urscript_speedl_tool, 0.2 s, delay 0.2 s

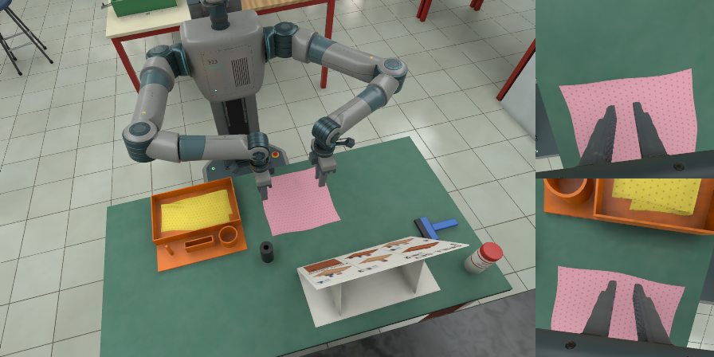R -78 1012 643, -1 100 -1, -23 1 97, 26. L 134 1012 694, 0 100 -1, 23 -1 -97, 26. Base. Camera 1096, -5 82 57, 100 6 0

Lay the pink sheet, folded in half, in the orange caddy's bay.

speedl(in_tool([0.001, 0.000, -0.002, 0.00, -0.01, 0.00]), a=5) # right
rq_move(203) # right
speedl(in_tool([-0.002, 0.000, -0.001, 0.00, 0.00, 0.00]), a=5) # left
rq_move(202) # left
set_base([0.000, 0.000, 0.00])
